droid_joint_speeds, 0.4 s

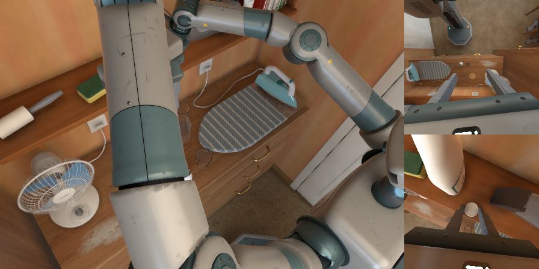R joints 116 -8 -117 41 -60 73 -153, 808 88 1397, 33 10 -94, 29 -96 0, 42. L joints -14 142 44 80 -37 110 -145, 464 346 1662, -1 -6 -100, -10 99 -6, 90. Torso joints 926. Camera 167 517 2121, 38 -40 -83, -63 -77 8

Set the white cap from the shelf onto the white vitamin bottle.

[0.40, 0.34, -0.04, 1.23, -0.06, -0.35, 0.70, 0.75, 0.04, -0.47, -0.28, 0.64, 0.05, -0.66, 0.72, 0.30, 0.002]
